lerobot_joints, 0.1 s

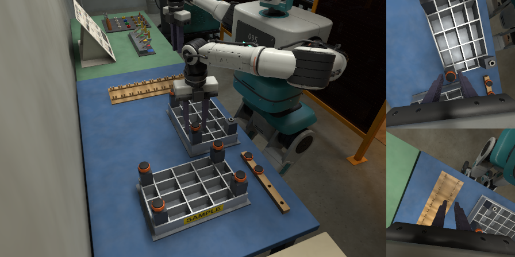R joints 125 80 -95 131 -65 108 -137, 288 -321 194, 1 1 -100, -20 98 1, 24. L joints 114 28 -107 102 110 -81 142, 436 101 119, 0 0 -100, -96 29 0, 46. Torso joints 306. Base. Camera 777 705 687, -37 -67 -64, -87 48 0
{"right_j1.pos": 125.3, "right_j2.pos": 80.3, "right_j3.pos": -94.5, "right_j4.pos": 131.4, "right_j5.pos": -64.8, "right_j6.pos": 107.7, "right_j7.pos": -136.9, "right_grip.pos": 19, "left_j1.pos": 114.0, "left_j2.pos": 28.3, "left_j3.pos": -107.4, "left_j4.pos": 101.8, "left_j5.pos": 109.7, "left_j6.pos": -80.6, "left_j7.pos": 141.8, "left_grip.pos": 36, "t1.pos": 305.8, "forward.pos": 0.0, "left.pos": 0.0, "turn_left.pos": 0.0}

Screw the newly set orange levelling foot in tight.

{"right_j1.pos": 125.3, "right_j2.pos": 80.3, "right_j3.pos": -94.5, "right_j4.pos": 131.4, "right_j5.pos": -64.8, "right_j6.pos": 107.7, "right_j7.pos": -136.9, "right_grip.pos": 19, "left_j1.pos": 113.9, "left_j2.pos": 28.3, "left_j3.pos": -107.4, "left_j4.pos": 101.8, "left_j5.pos": 109.7, "left_j6.pos": -80.6, "left_j7.pos": 141.8, "left_grip.pos": 5, "t1.pos": 305.8, "forward.pos": -0.1, "left.pos": 0.0, "turn_left.pos": 0.0}
